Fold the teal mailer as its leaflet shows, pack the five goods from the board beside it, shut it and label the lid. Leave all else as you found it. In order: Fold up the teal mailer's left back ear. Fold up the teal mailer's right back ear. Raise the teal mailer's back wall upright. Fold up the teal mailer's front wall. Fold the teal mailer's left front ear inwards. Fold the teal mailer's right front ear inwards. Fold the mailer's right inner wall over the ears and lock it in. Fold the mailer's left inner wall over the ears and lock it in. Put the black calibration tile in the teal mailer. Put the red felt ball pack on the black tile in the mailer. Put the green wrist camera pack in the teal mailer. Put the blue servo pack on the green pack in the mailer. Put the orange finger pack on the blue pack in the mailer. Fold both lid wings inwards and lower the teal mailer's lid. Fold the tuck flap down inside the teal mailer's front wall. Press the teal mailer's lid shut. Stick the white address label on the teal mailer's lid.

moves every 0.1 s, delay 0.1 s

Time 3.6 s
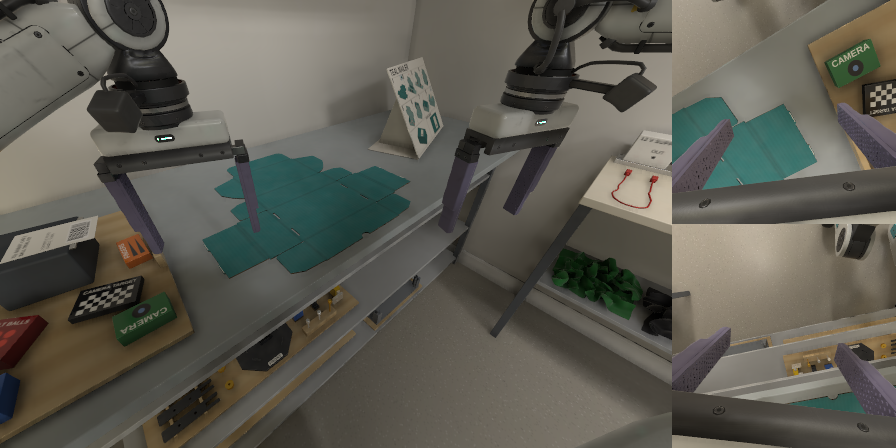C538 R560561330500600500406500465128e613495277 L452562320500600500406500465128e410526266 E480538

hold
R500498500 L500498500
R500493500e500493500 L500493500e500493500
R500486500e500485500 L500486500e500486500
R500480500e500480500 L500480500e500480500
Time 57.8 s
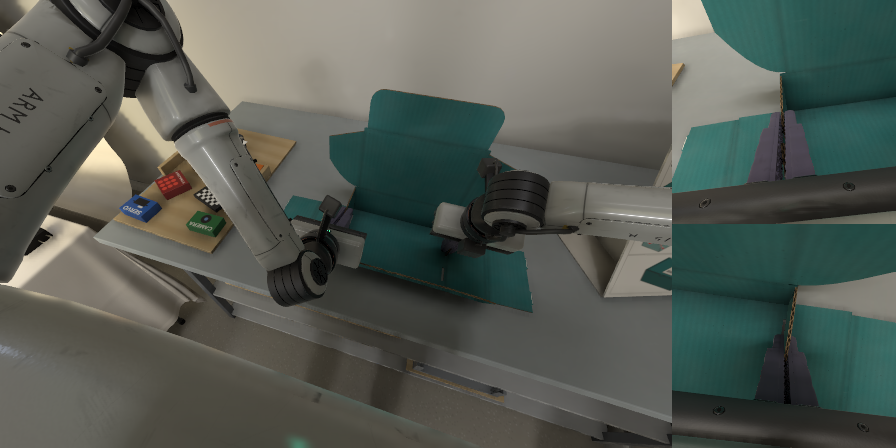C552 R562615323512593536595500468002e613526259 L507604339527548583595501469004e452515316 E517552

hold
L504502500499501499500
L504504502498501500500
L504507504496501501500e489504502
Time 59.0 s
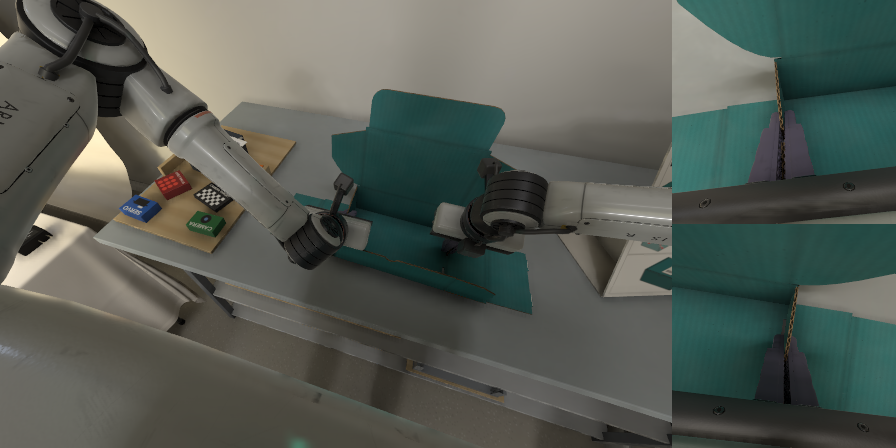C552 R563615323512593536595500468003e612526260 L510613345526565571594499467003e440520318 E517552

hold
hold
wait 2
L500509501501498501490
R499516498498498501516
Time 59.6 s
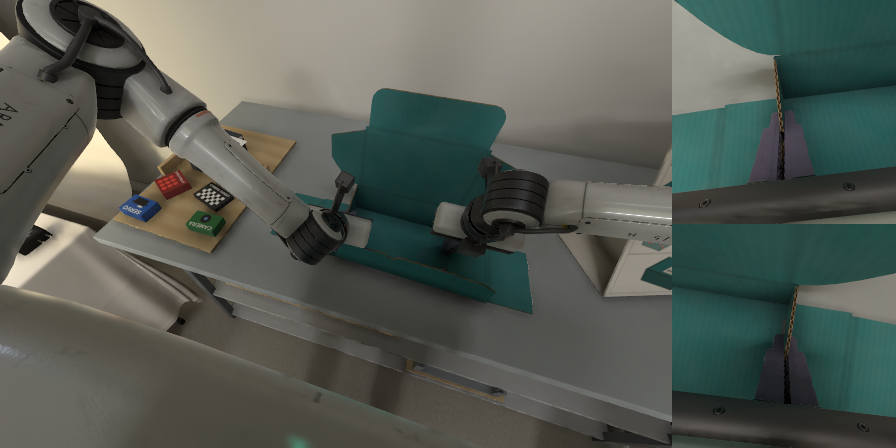C552 R563615323513593536595500467002e613526260 L510614346525566571595499468003e439521318 E517552

hold
hold
hold
hold
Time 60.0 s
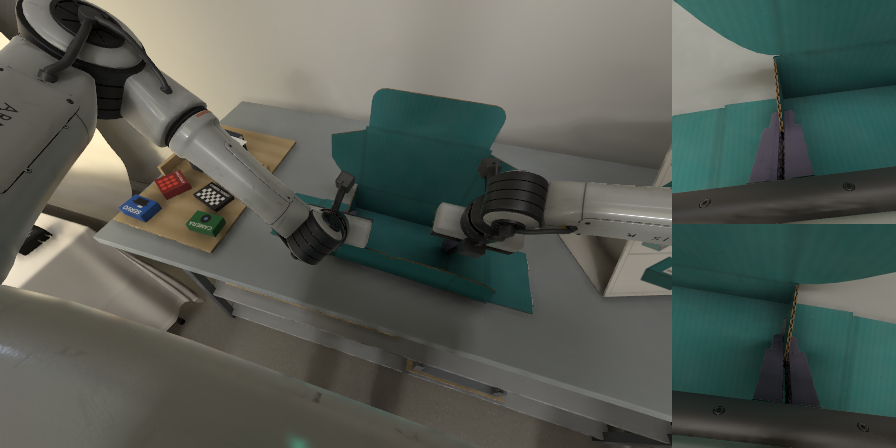C552 R563615323512593535595500468011e613527260 L510614346525566571595499467003e439521318 E517552

hold
R500513499
R499511496497500501500
R498508491496500501496
R496503482495501501500
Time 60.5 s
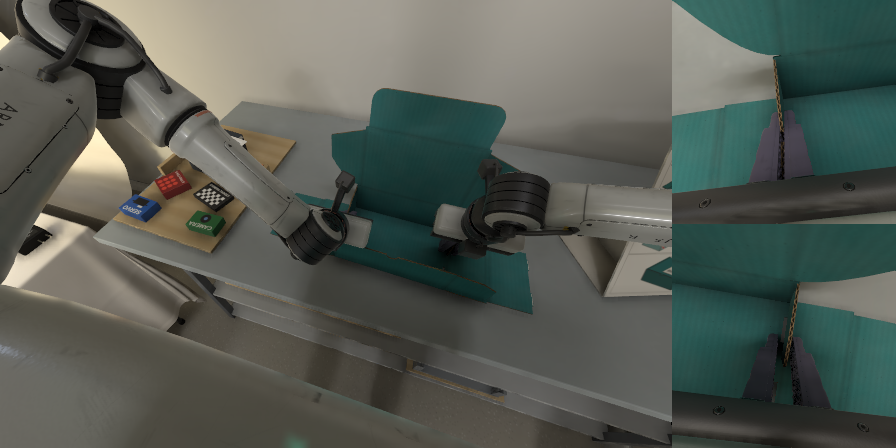C552 R563615323512593535595500468017e613527259 L510614345525566571594499467002e439521318 E517552

R498498474494502502488
R508495472496502502500
R522494471497501501495
R533497470e526493464
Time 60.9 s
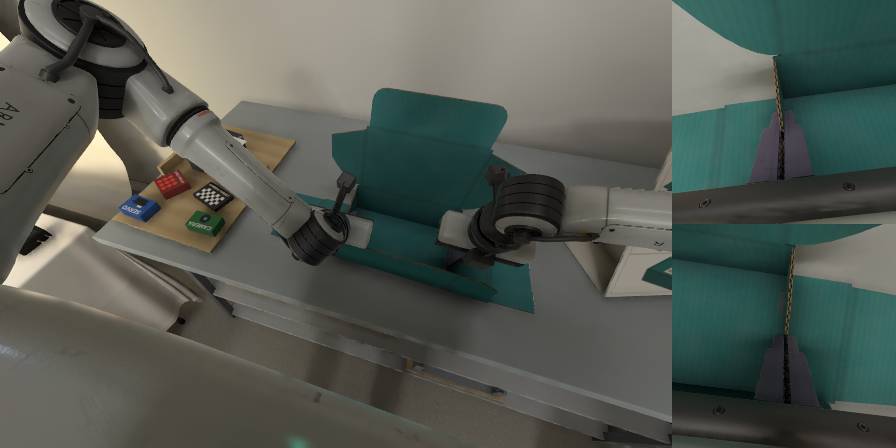C552 R563614313510595529594500466003e616525255 L510614345524566571595500468003e440521318 E517552

R538499469 L498508502501499500500
R528501464
R513502460
R494502465
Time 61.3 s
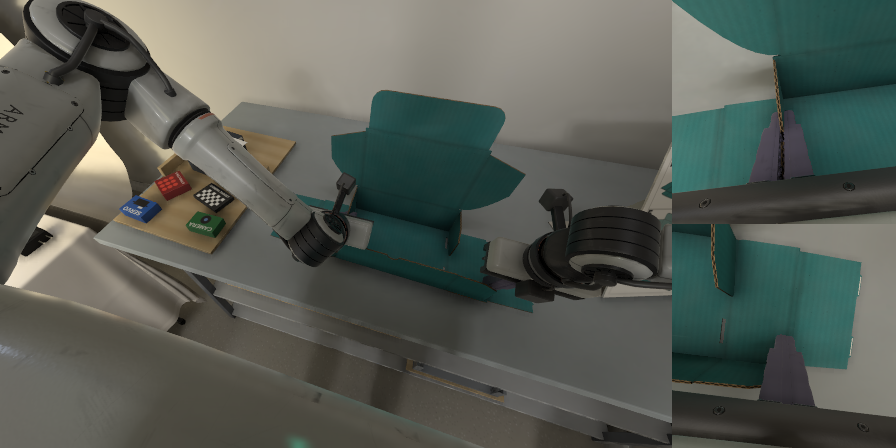C552 R576614298509596528594501467000e627525237 L510615345524566571595500468002e439522318 E517552

R479504474
R471504495e487501529
R472503515499500501500e481498537
R486501526499500507500
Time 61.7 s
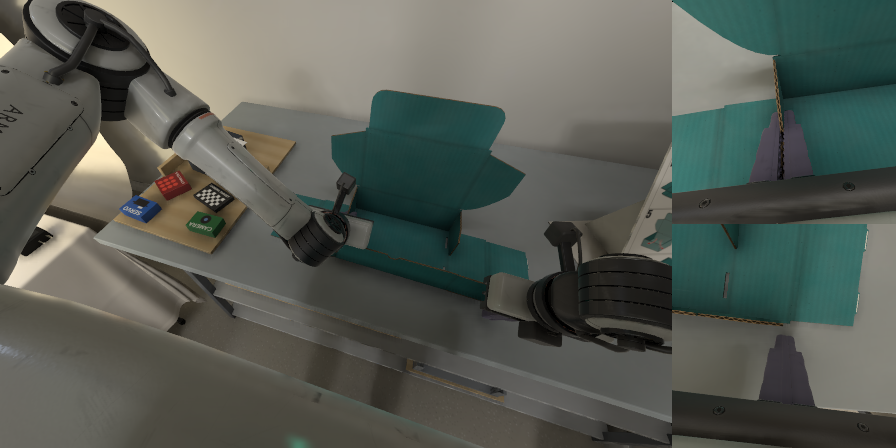C552 R569614288510595528594500467000e627526238 L510614345524566571595500468002e439522318 E517552

R501499529498499513500
R504498531495498515500
R497497535492498514500
R486497534490498510500
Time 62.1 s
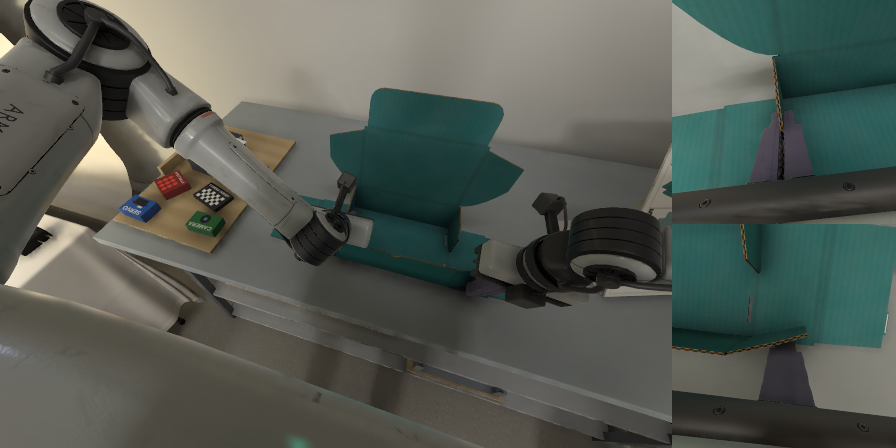C552 R567614299495597524594513467000e626526239 L509614346522566571595500470002e440522318 E517552

R477499529488499504500
R470502519488500498500
R466504510489500494500e461495545
R469504500491500494500
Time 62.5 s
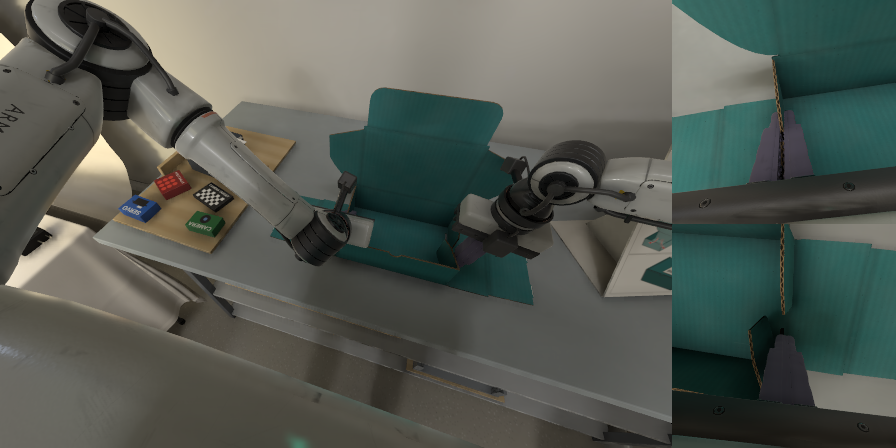C552 R558613311487599506593514466000e616526254 L510614346522566571595500470002e440521318 E517552

R476503493494500496500 L499508500
R485502491497500499500
R493501494
R502500501501500501500
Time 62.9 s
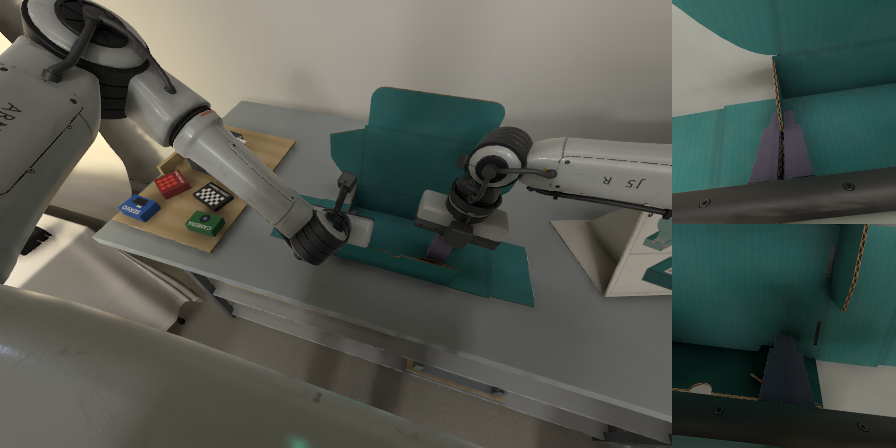C552 R547614309493600496594505466000e606525265 L510614345523566571595500469002e440521318 E517552

R511499507502500502500
R524497509505500504500
R535496507508500506500
R544496501509500507500
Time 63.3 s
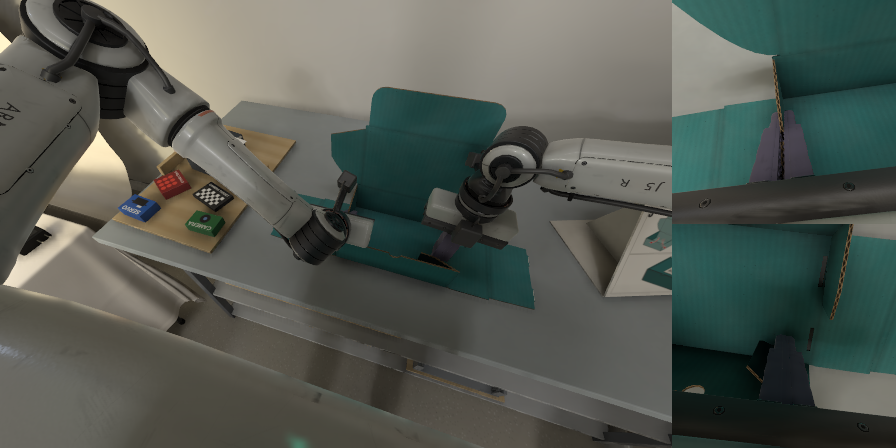C552 R552613311490600500594509466000e610525261 L510614345524566571595500468002e440521318 E517552

R548496495509501507500
R549496490508501506500
R549496488506500505500
R549496487506500504500e520502450
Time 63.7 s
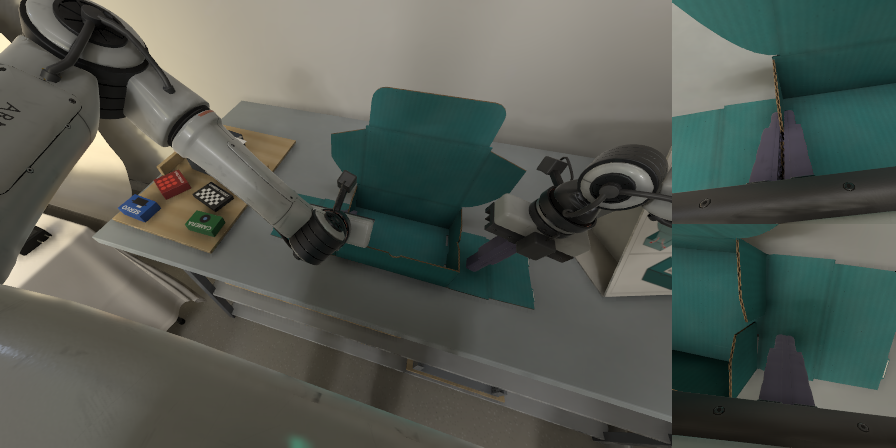C552 R572610309480597513592523467000e626527240 L510614345524566571595500468002e440521318 E517552

R549497486506501504500e515502452
R547497486506501504500e511504453
R543497488505500503500e507504461
R532498491504500502500
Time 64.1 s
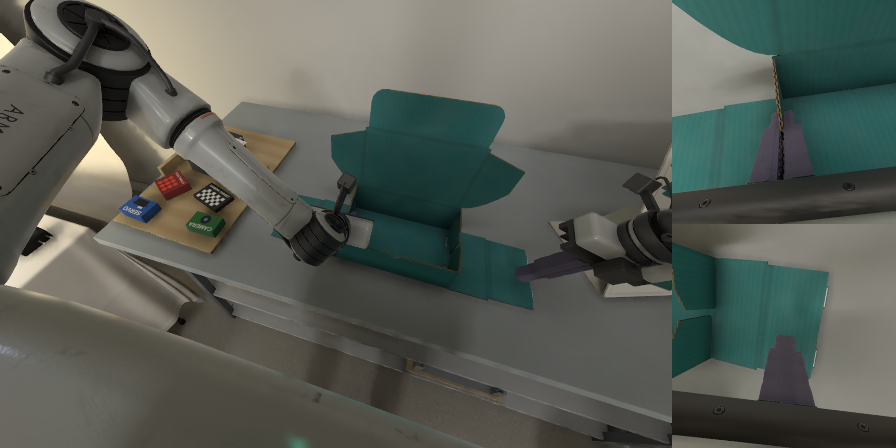C552 R593609303474594523590532470000e633529218 L510614345524566571595500468002e440522318 E517552

R520499495502500501500
R509500498
R503500501500500500500
R500501501
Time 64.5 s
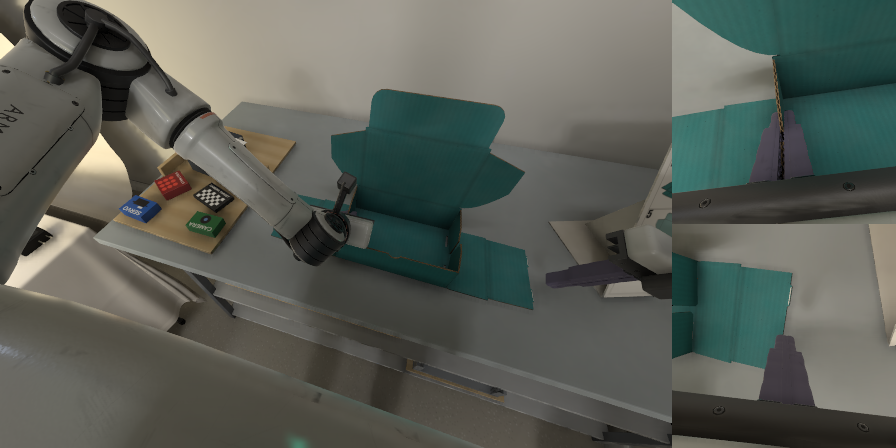C552 R603609300472592527589535471000e634530210 L510615345524566571595500468002e440522318 E517552

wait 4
L498508500
hold
hold
R501500505502500499500 L498508500501500498500
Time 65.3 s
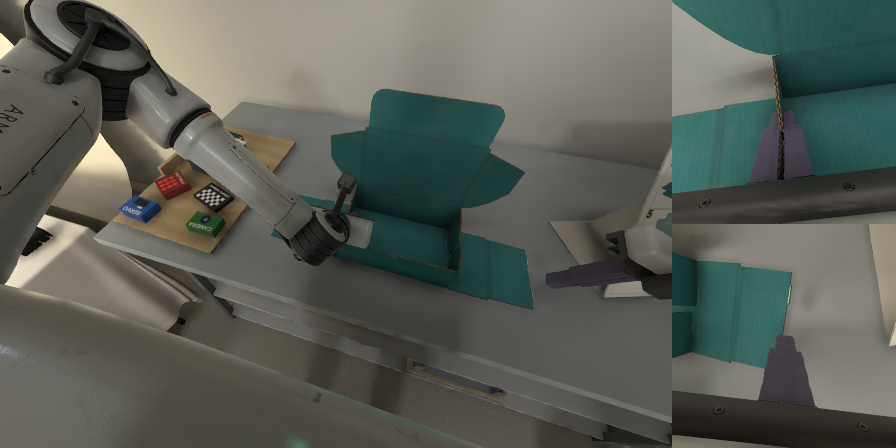C552 R603609300472592527589536471000e634530210 L510615345523567571595500469002e440522318 E517552

R504500511505501498500 L498508500500500495500
R508500520510502496500 L498508500499500492500e482516500
R511500527514502495500 L499508499498500490500e479513500
R511500531516502494500 L502509497498500490500e509490499
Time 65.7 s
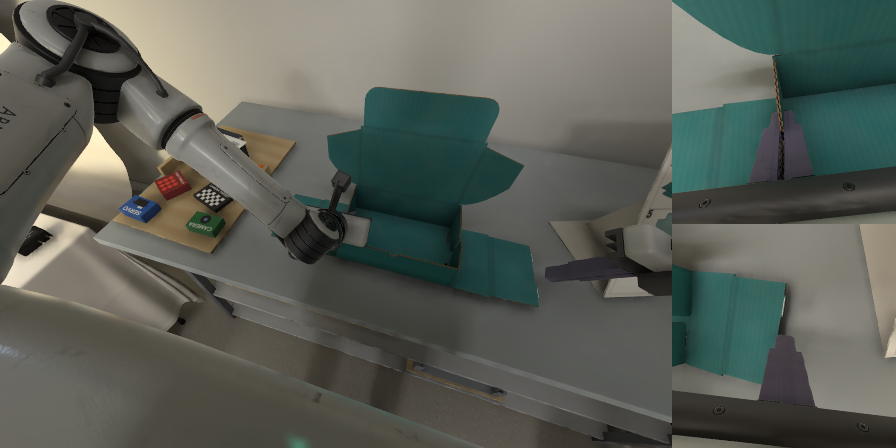C552 R605608304475591534590535473000e634530209 L510614345528566569595494469002e435523318 E517552

R511500530516502494500 L500508499499500493500e535465497
R509501523512502496500 L498508500500499497500e533475496
R506500515508501498500 L496508501e515496499
R499505508505500500500
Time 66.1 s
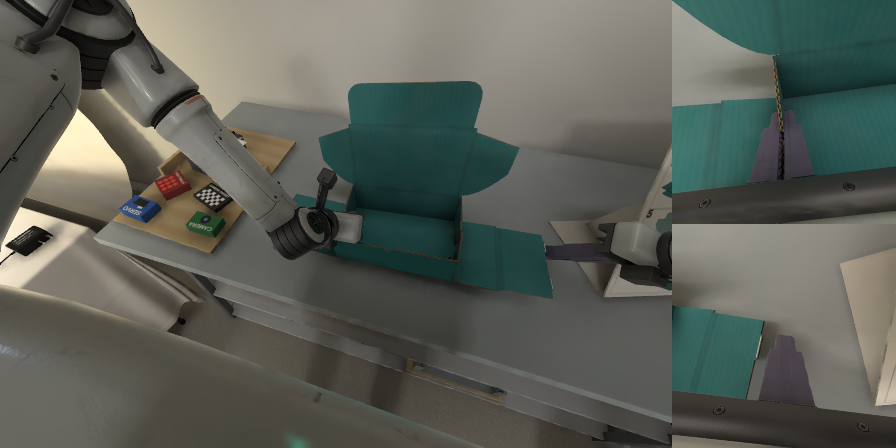C552 R609608316483583554592533478000e634532209 L510614345534566567593484468002e442512316 E517552

R495511505503499502500
R490513504502499504500
R487510505501499504500
R487505505 L498508500502499502500
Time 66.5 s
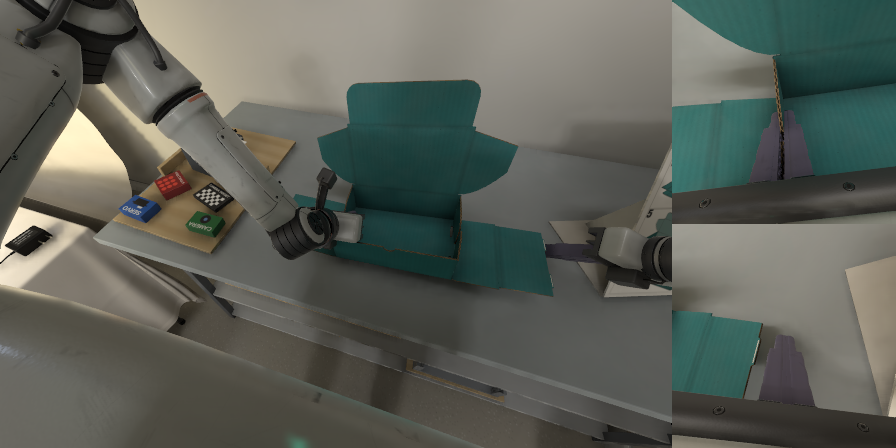C552 R607611319480579558591537480000e634533210 L510614345534566568594484469002e443511316 E517552

R489498505 L498508500503500504500e507510502
R490492503 L498508500503500506500e507512502
R486486504 L499508500503500506500e508512502
R484482505 L499508500503500505500e507512502
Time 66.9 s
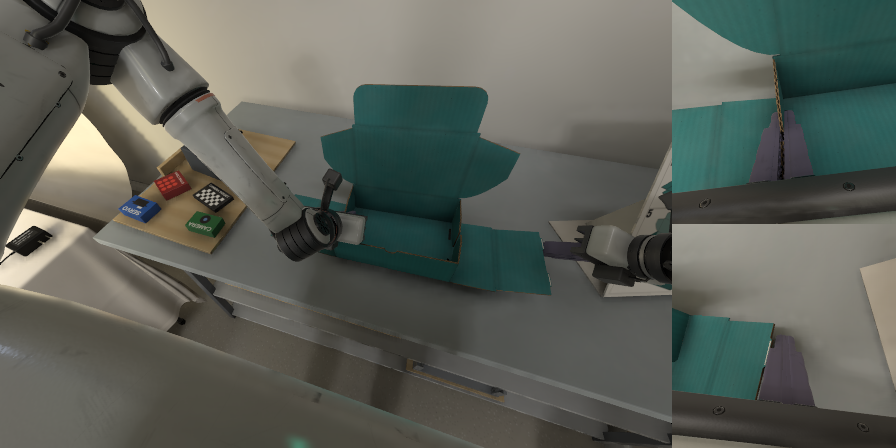C552 R603611320479579558590539481000e634533212 L509614346529566569595490469002e445511316 E517552

R483479505 L499508500503500505500e504513503
R481476507 L498508500502500504500e504513502
R479474508e499490509 L498508500502500502500e500512503
R475474509501501498500e498489514 Le501511502
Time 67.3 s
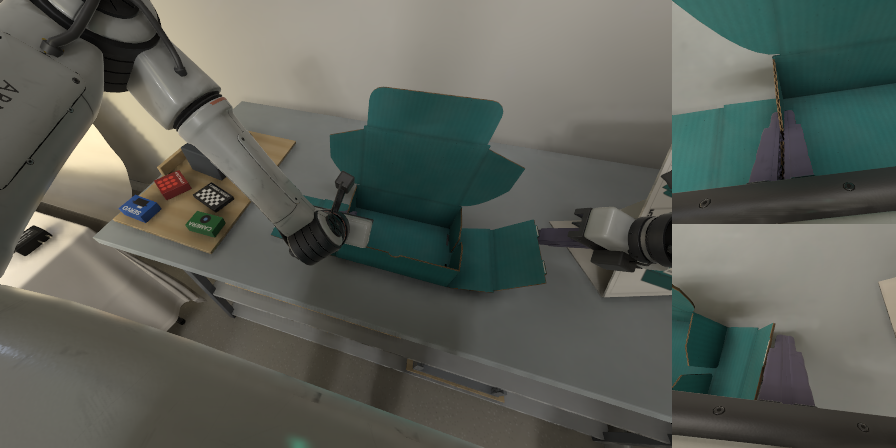C552 R596602322479579558590539481000e634531214 L510614345524566571595498469002e447513316 E517552

R470475511501502495513
R466478512501502493500
R465480512502503491540
R465486512503504488540
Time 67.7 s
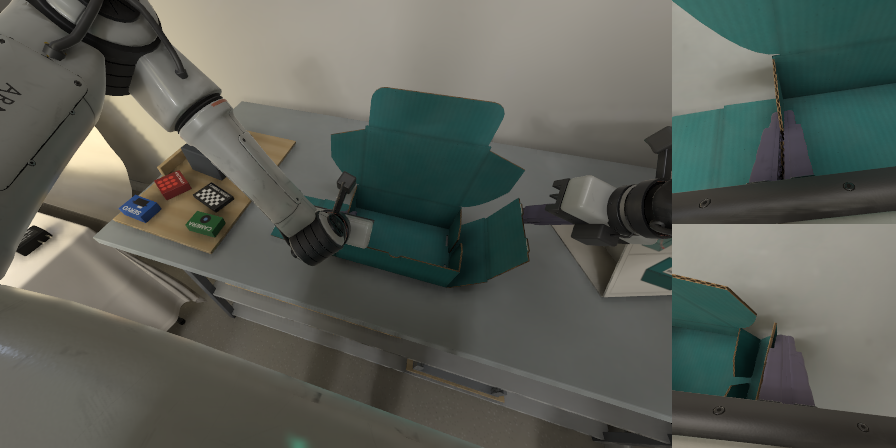C552 R584591326485579560592533480000e632527223 L510614345524566571595499469002e447514317 E517552

R464492513504505485540
R469500512506506484540e475495552
R475507510506506485500e471499549
R480516507505504488500e472505541
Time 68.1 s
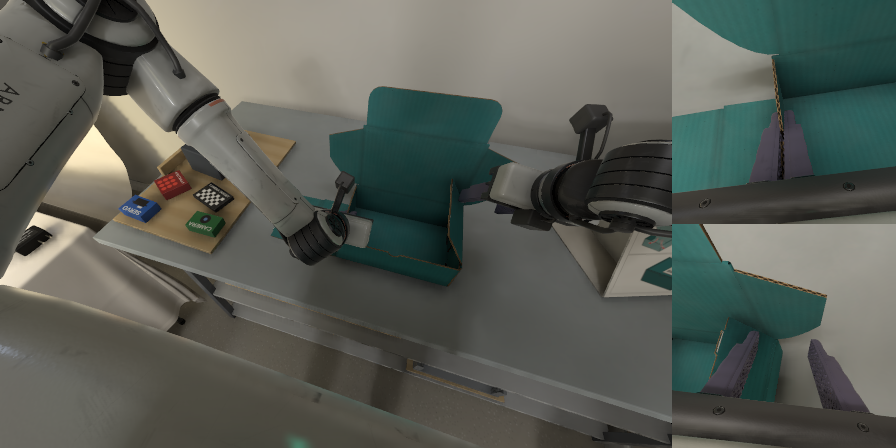C552 R570587331507575565595514474071e624524243 L510614345525566571595498469002e446514317 E517552

R486525504503503490482
R491530503501502493500
R495531501499501497463
R501531500
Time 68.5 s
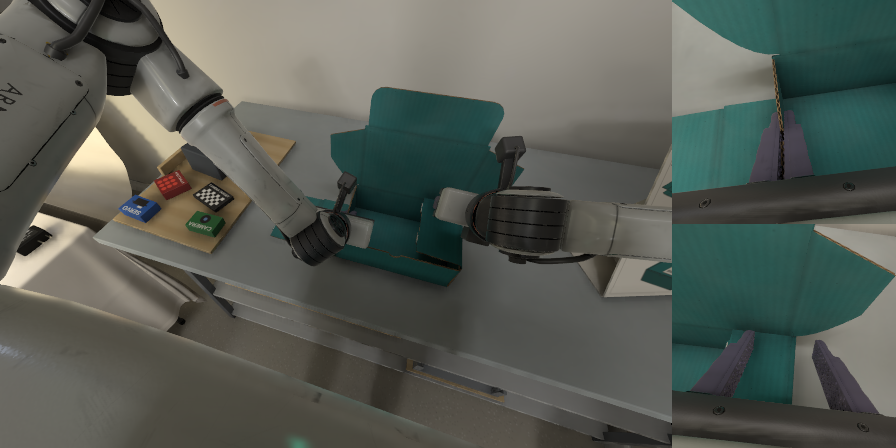C552 R562595334522569569595501469061e614528258 L510614345523566571595500469002e447514316 E517552

R503529499499500500500
R505527498
R507520498e503505497
R507510498
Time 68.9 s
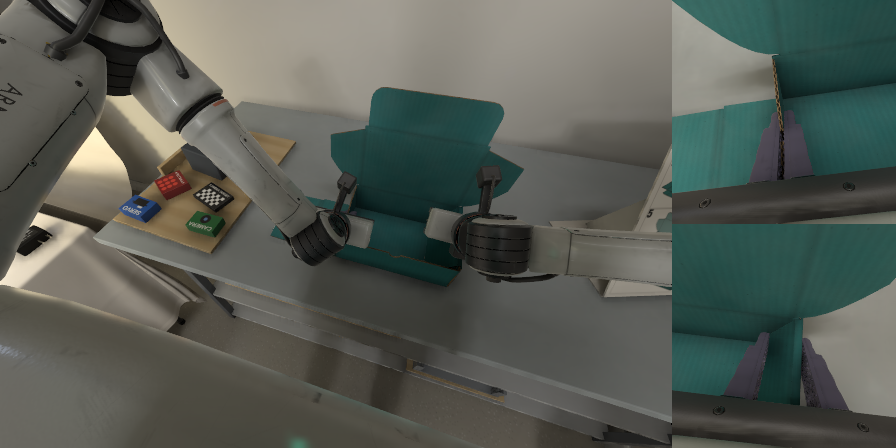C552 R563606333523569569595500468036e613534259 L510614345523566571595500469002e447514316 E517552

hold
hold
hold
R504500500500500500464
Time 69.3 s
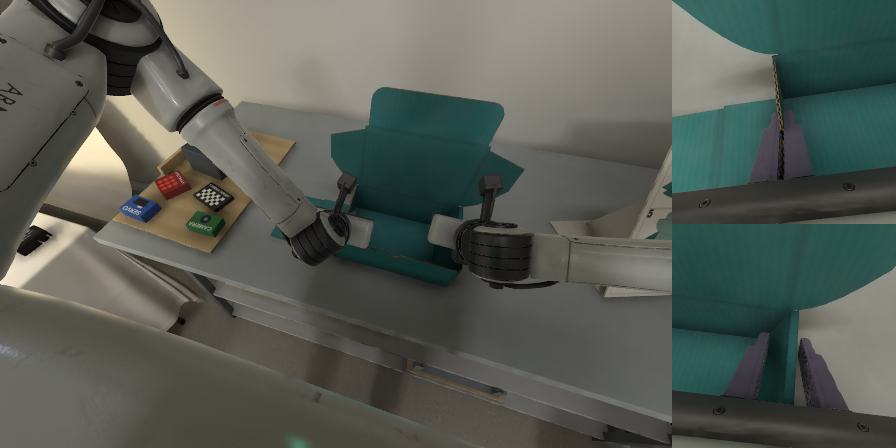C552 R565608333523569568595500468036e613534258 L510614345523566571595500469002e447514316 E517552

R506498499
R506497500 L498508500501500500500
R504496501
R505496501
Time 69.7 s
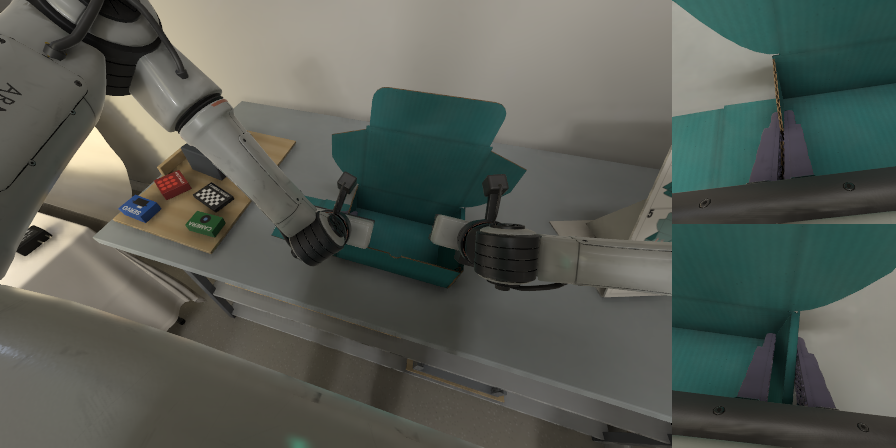C552 R565607332521569569595501469020e615534256 L510614345524566571595499468002e447514316 E517552

R503496501
R501497501
hold
hold
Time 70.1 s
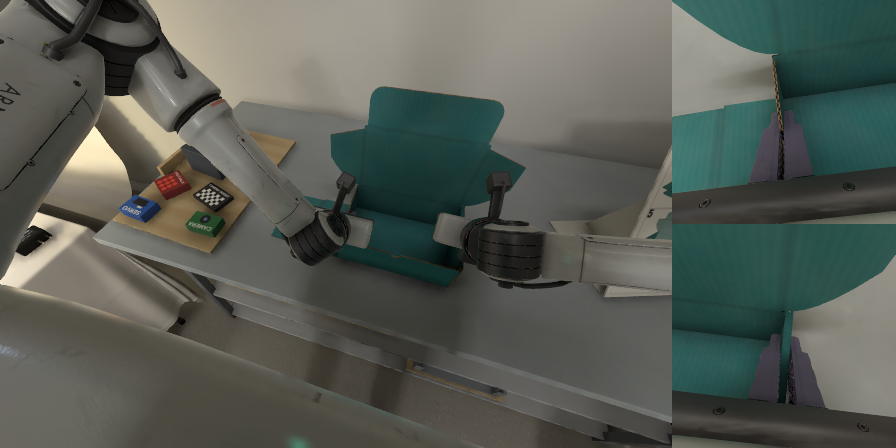C552 R566606332523570568595500469009e615533256 L510614345525566571595499468002e446514316 E517552

hold
R501501502500500500506
R501506502
R501513502
R501518502
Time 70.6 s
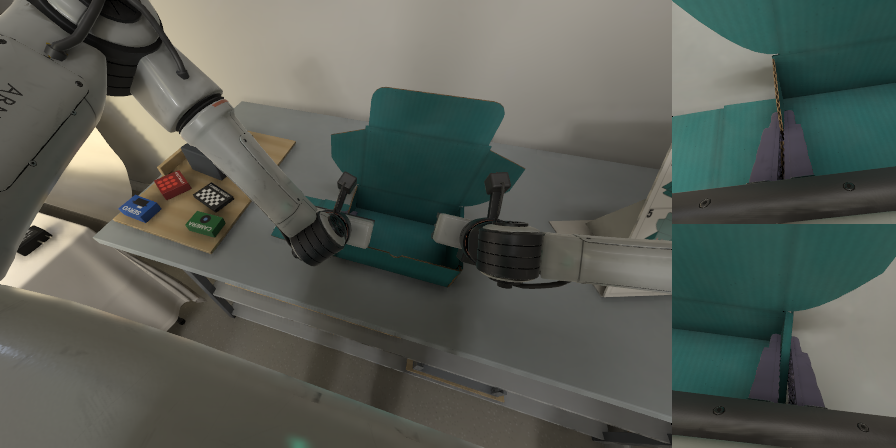C552 R566607332522569569595501469010e615534256 L510614345523566571595500469002e447514317 E517552

R501521501499501499506
R501523501
R501525501
R501521501
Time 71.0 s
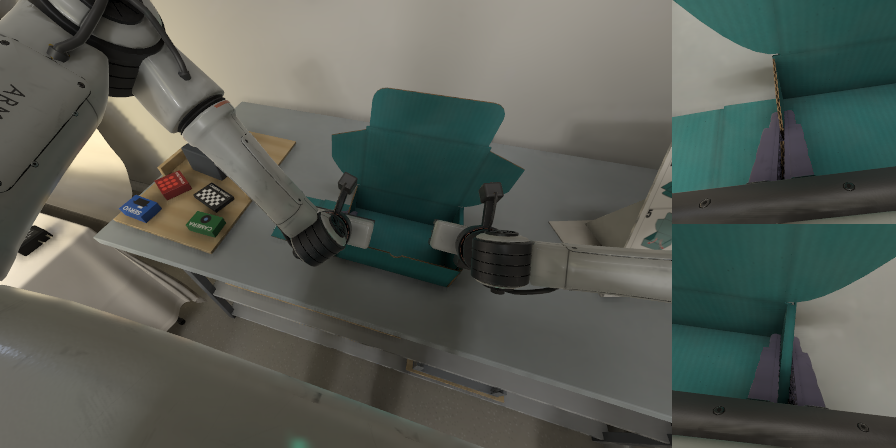C552 R566612333522569569595500469010e614537257 L510614346523566571595500469003e447515317 E517552

R502518502
R502518502e496509503
hold
hold
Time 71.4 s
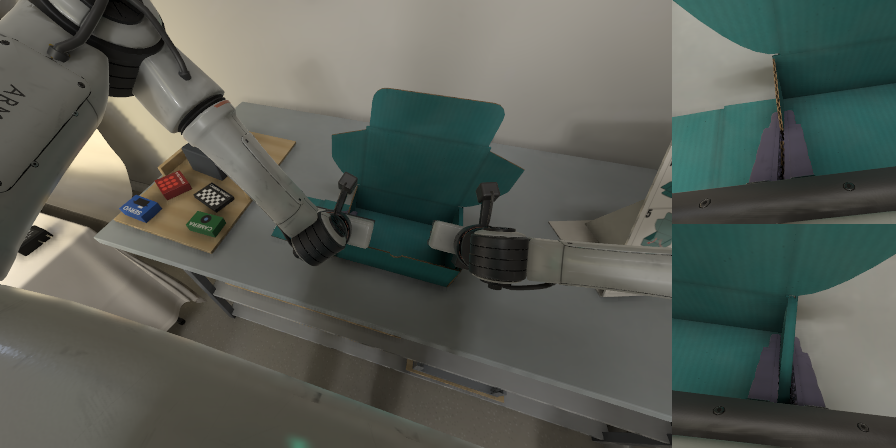C551 R566614333521572566595500469010e614537258 L510615346523566571595500469002e448515317 E517552

hold
R502511504505501499490 L498505500501500500519e495507502
R502507504 L498502500e493507502
R502506504 L498501500e493505502
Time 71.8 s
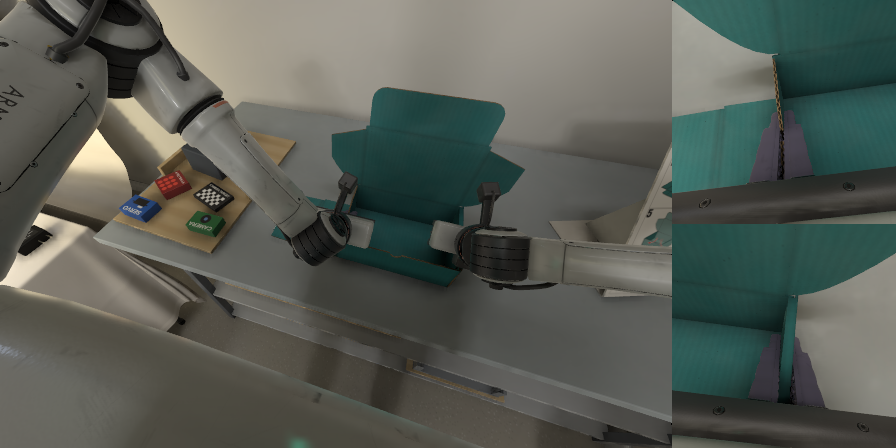C552 R566614332521572566595500469010e614536257 L510614346523566571595500469002e447515317 E517552

Le497502501
hold
hold
hold
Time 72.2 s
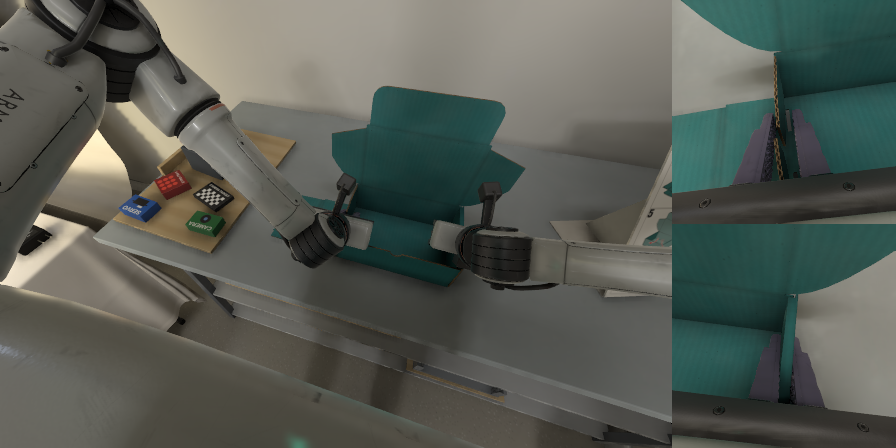C552 R566614332521572566595500469009e614536257 L510614345523566572595500469021e445516317 E517552

hold
hold
R502506503 L500501501
L499501501
hold
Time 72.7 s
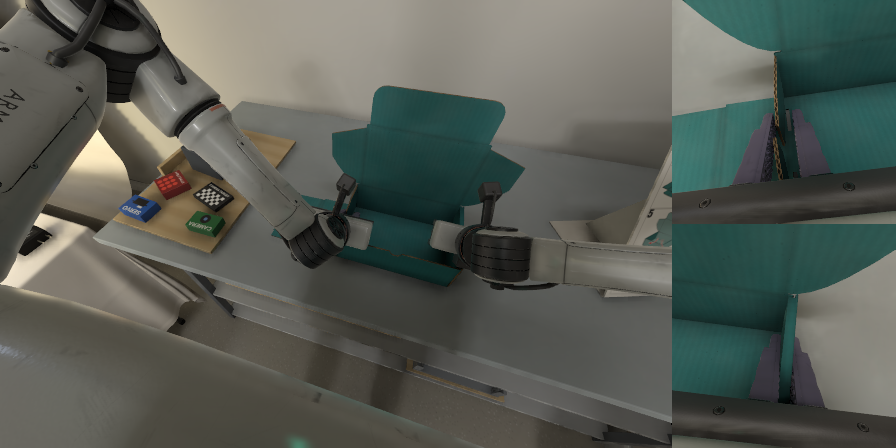C552 R566614332521572566595501469009e614536257 L510614345523565572595500469021e446516317 E517552

hold
hold
L500496499497500501500e491498500
L500489498494500502500e481495500
L500477496491500503500e476487497
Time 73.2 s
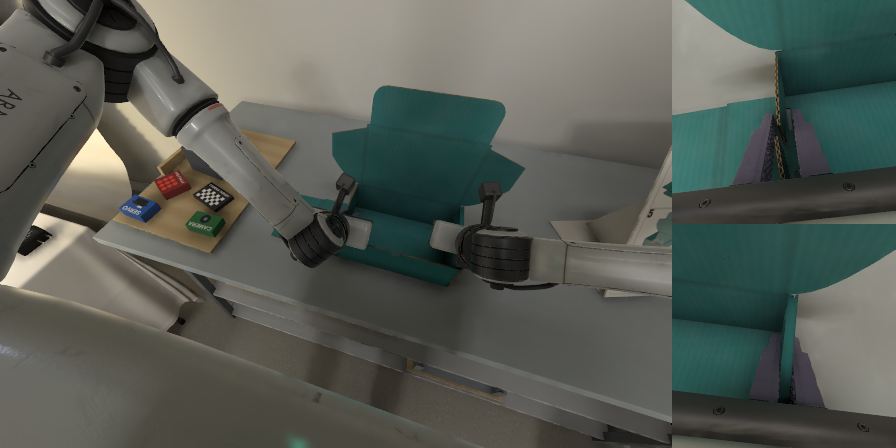C552 R566614332521572566595501469009e614536257 L509613345523567571595500469021e444516317 E517552

L500468494487500504493e476475493
L500463493484500505500e480465489
L498462494484500505486e483465487
L487474502487501501500e470479488
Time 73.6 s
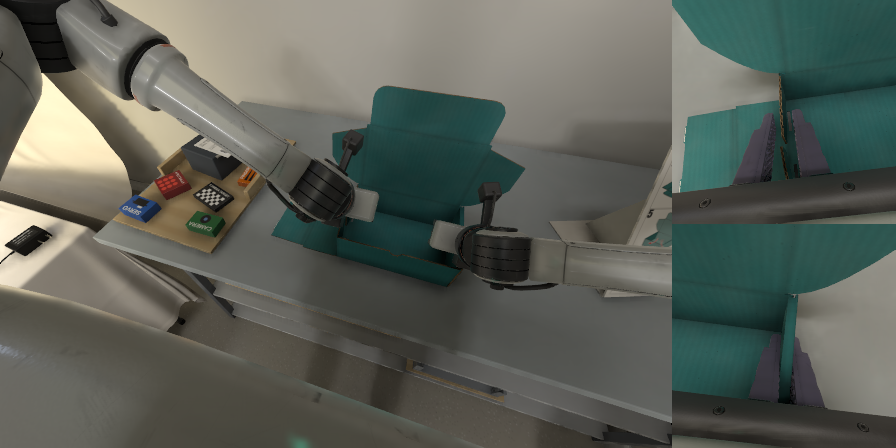C552 R566614332521572566595501469009e614536257 L509601342519579558595500469015e434506314 E517552

L475489513491502496495
L465500522494502493500e439519489
L460506526496502491500e433534485
L458510527497502491500e438535480
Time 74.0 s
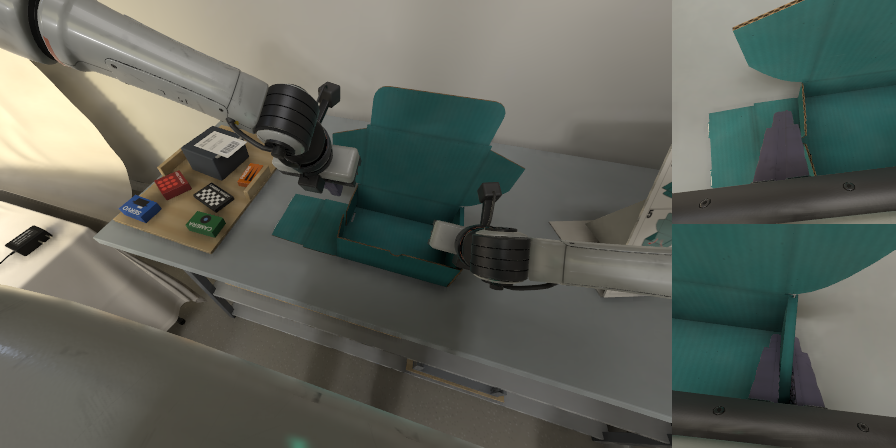C552 R566614332521572566595501469009e614536257 L499593347523586545594492467000e416504309 E517552

L457511526498503492500
L458512525498503492500
L459514523498502492500e466525476
L465518520498502493500e475523481
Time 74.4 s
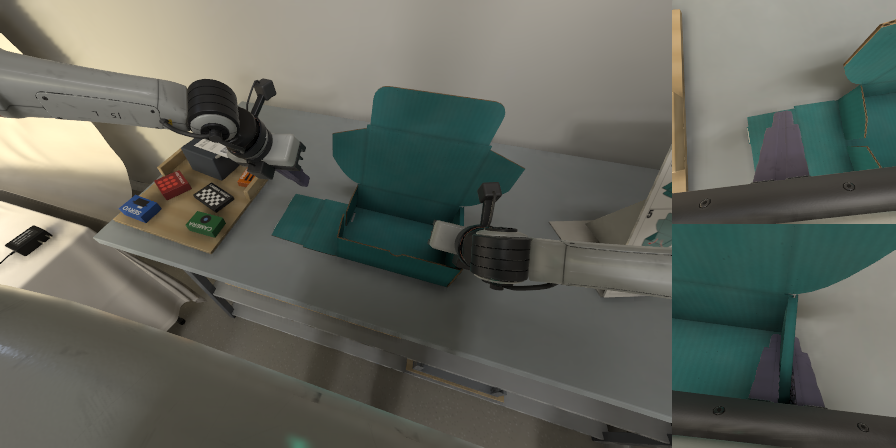C552 R566614332521572566595501469009e614537257 L478598359538584540590476464000e389520297 E517552

L473521515498502494500
R502506503505501500500 L485519509499501496500
R502506503506501502500 L495516504499501497500
R502506503507501506500 L500510501
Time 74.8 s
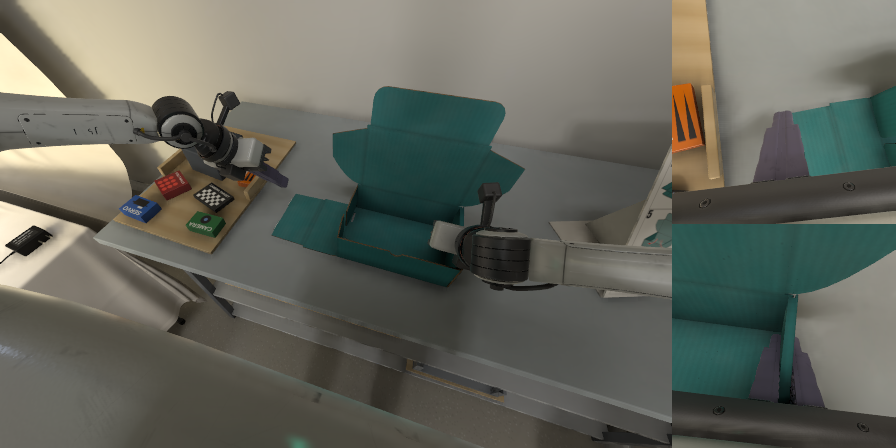C552 R567614332521572566595501469009e615537257 L469606364545581537587468463000e385525293 E517552

R502506503508501508500 L501505501
R502506503507501507500 L504507499500500499500
R502506503506501505500 L507511499499501497500
L511512498499501496500
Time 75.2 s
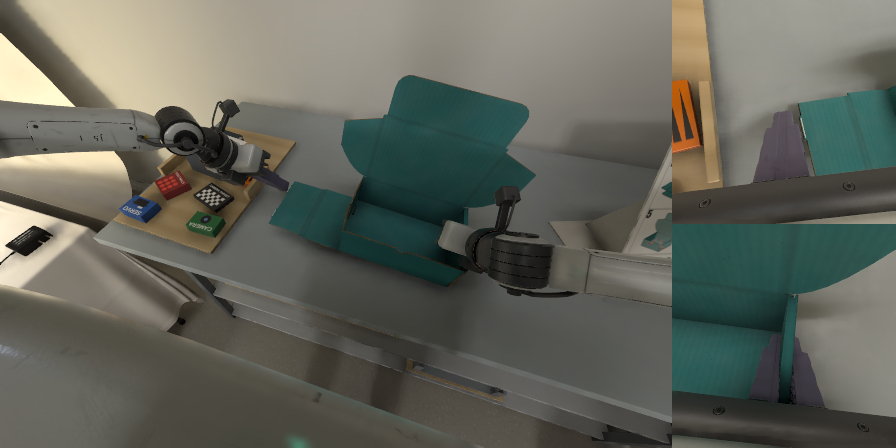C552 R567614332512572568594513469009e619538251 L469609364547580536586466463000e385526294 E517552

L514510496499501496500
R501506503504501496500 L513505496
R501506503503501494500 L511499498
R500506503502501493500 L511492497
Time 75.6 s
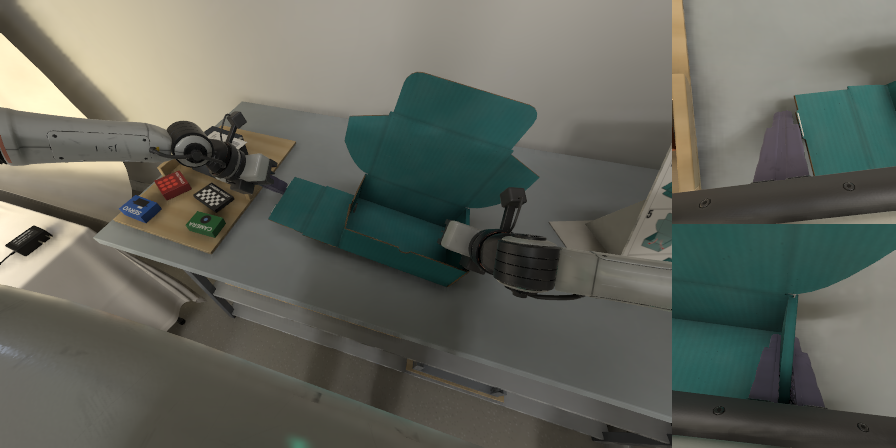C552 R567614332512572569594515469009e619538250 L474613363551578535584461462000e387528296 E517552

R500506503502500492500 L514486495
R500506503503500493500 L516482494
R500506503503500494500 L516479495e504490503
R501506503503500495500 L519476494e504488503
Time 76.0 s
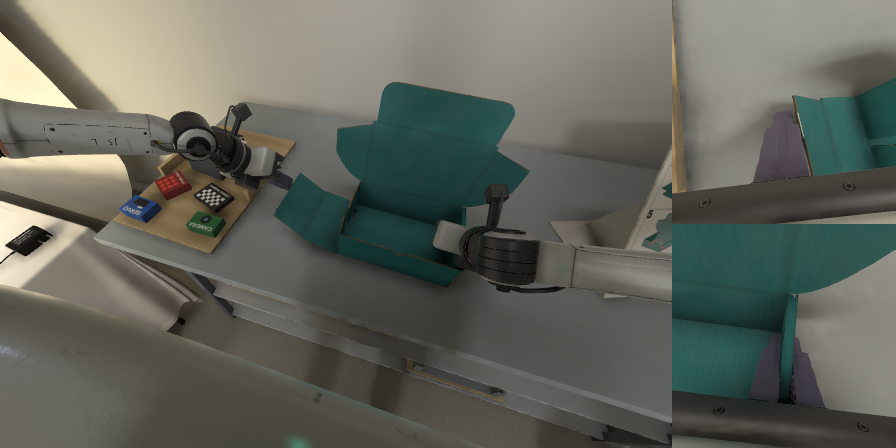C552 R567614332519572566595504468009e616538255 L478607361552578535584461462000e388526296 E517552

R501506503504500496500e494504506 L521475494e507488505
L526475493502500502500e511486508
L531475491504499503513e517485512
L534477490505497505500e524484516
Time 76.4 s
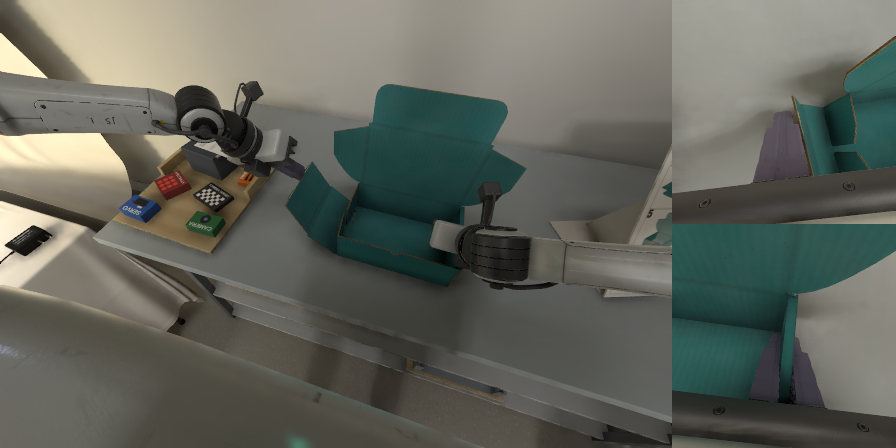C552 R567614332521572566595500469009e614536257 L487596358551578536584463462000e391521299 E517552

L535480490507496506540e529483518
L536486489510496508540
L537491489512495509540
L532500491513494509540
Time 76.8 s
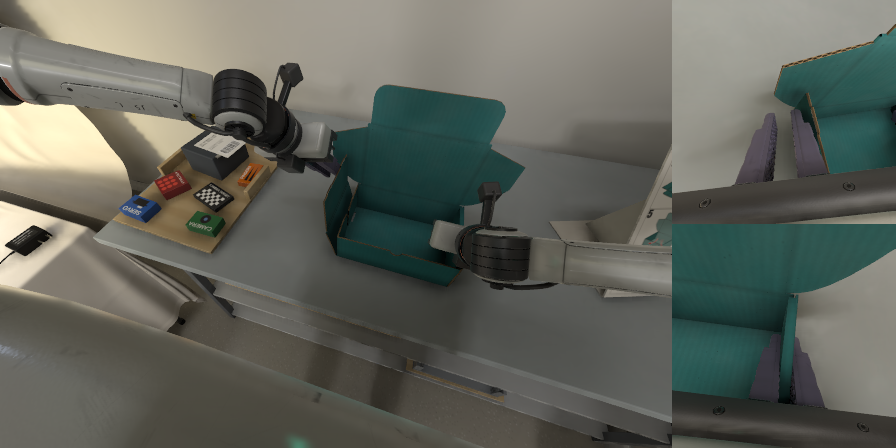C552 R566614332521572566595500469009e614536257 L502587353541578547589475463029e404514307 E517552

L526508493513495508527
L521517494511496507500e549506515
L514525496508496507481e545509511
L509529498505497505500e530514508
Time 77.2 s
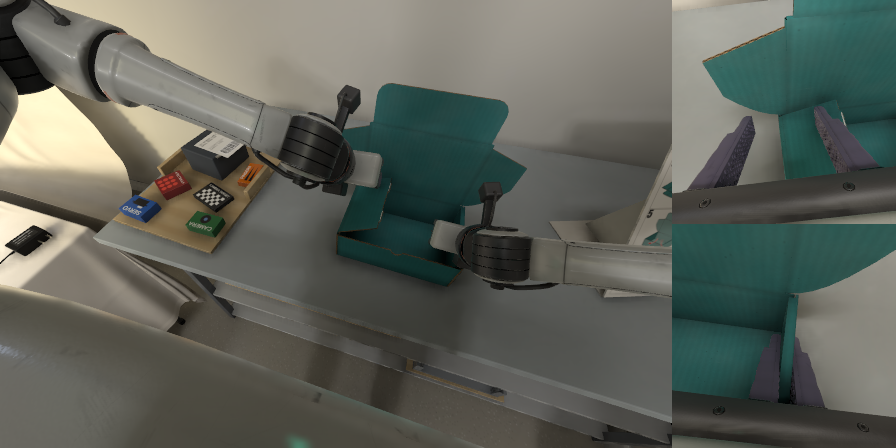C552 R567614332521572565595500468009e614536257 L514590350527572564594494467074e426514315 E517552

L504531499502499502462e517518505
L499531500
L497529501
L496528500
